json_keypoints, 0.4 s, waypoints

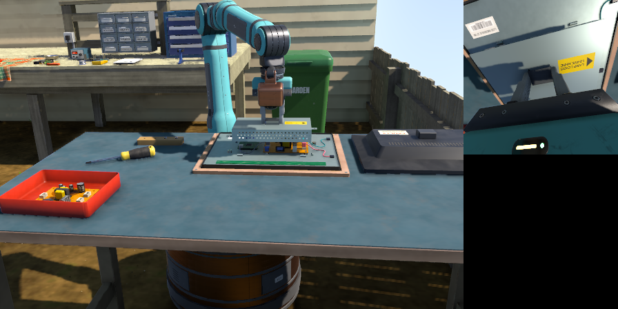R 449 196 957, 0 0 -100, 2 100 0, 41. Base. Camera 1706 240 1296, -93 -12 -33, -12 99 -4
{"arm": {"points": [449.2, 195.9, 1077.2, 448.3, 165.5, 957.2, 449.3, 226.1, 957.1]}, "base": [0.0, 0.0, 0.000]}

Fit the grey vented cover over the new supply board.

{"arm": {"points": [449.8, 196.5, 1059.6, 449.0, 171.0, 939.6, 449.9, 221.6, 939.5]}, "base": [-0.2, 0.0, 0.000]}
